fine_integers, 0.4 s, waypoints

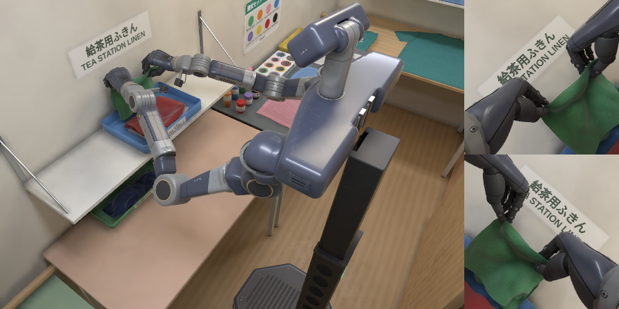R 775 -53 502, 70 14 -70, 65 29 71, 0, tips 15 34 124, 21 49 125, 5 49 126, -13 47 122, -28 49 109. L 776 82 522, 70 -13 -70, -64 32 -70, 0, tips 15 -38 126, 23 -51 126, 4 -52 126, -13 -47 121, -28 -49 109. Base. Camera -180 735 1279, 40 -57 -72, -82 -57 0
77494,-5266,50231,14140,20465,7551,0,1510,3427,12428,2135,4928,12534,480,4913,12578,-1258,4709,12211,-2803,4880,10927,77554,8226,52180,-13862,20548,-7327,0,1465,-3793,12550,2330,-5117,12592,389,-5181,12636,-1281,-4654,12145,-2794,-4892,10913,0,0,0

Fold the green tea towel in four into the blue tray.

76725,-5266,48593,14131,20464,7556,0,1788,6405,11135,1910,3259,11797,461,4191,12136,-1249,4761,12193,-2755,4954,10925,76665,8117,50341,-13878,20566,-7324,0,1907,-7114,11072,1911,-3327,11851,495,-4278,12133,-1280,-4644,12143,-2783,-4968,10912,1,4,1
